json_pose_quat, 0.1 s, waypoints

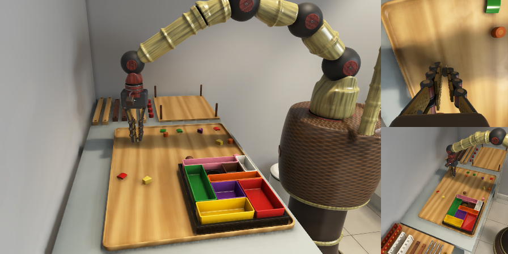R 769 182 900, -1 -1 -100, -99 -17 1, 10. Base. Camera 422 1164 1379, 13 -91 -39, -99 -15 3
{"arm": {"position": [0.769, 0.182, 0.900], "rotation": [0.005, 0.765, -0.644, 0.000], "gripper": 0.010}, "base": [0.000, 0.000, 0.000]}

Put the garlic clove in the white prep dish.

{"arm": {"position": [0.742, 0.192, 0.932], "rotation": [0.003, 0.761, -0.649, 0.000], "gripper": 0.008}}
